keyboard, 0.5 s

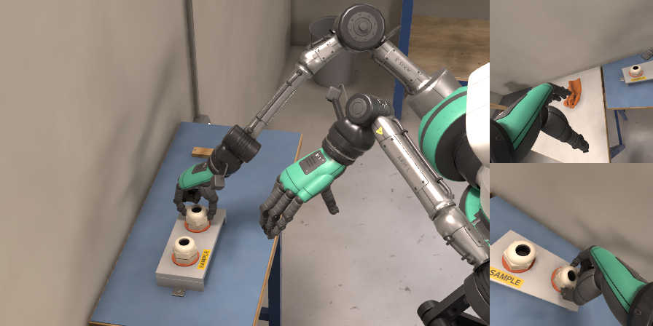R -136 1171 1343, 1 100 0, -96 1 29, 26, tips 14 18 124, 16 75 125, 6 44 72, -10 40 64, -21 39 58. L 68 899 1018, 0 100 0, 96 0 29, 96, tips 15 12 123, 21 -106 124, 4 -106 125, -13 -107 122, -28 -104 102. Camera 1243, -2 61 79, 100 3 0

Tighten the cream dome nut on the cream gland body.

R> w1 e42 x20 thumb 5 11 -6 index 1 -9 -4 middle 0 0 -5 ring 0 0 -4 little 1 0 -3
